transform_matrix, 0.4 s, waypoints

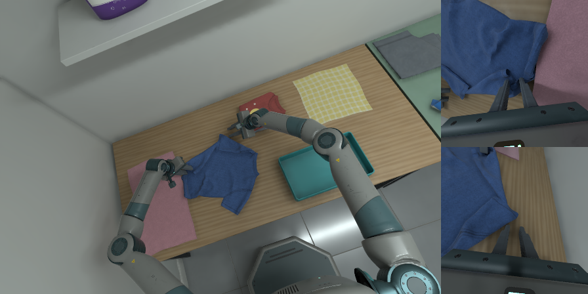R 849 32 30, 33 56 -76, 94 -12 32, 26. L 733 312 27, 13 -26 -96, -23 93 -28, 28. Base. Camera 261 29 1207, 41 6 -91, -30 -93 -20
right matrix: -0.091 0.940 0.330 0.849 0.820 -0.117 0.560 0.032 0.565 0.322 -0.760 0.030; gripper: 0.026
left matrix: -0.964 -0.228 0.135 0.733 -0.257 0.932 -0.258 0.312 -0.067 -0.283 -0.957 0.027; gripper: 0.028
base: 0.000 0.000 0.000

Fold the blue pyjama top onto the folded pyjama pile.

right matrix: -0.093 0.939 0.332 0.842 0.822 -0.116 0.558 0.020 0.562 0.325 -0.760 0.054; gripper: 0.032
left matrix: -0.964 -0.228 0.134 0.730 -0.256 0.932 -0.258 0.319 -0.066 -0.283 -0.957 0.051; gripper: 0.036
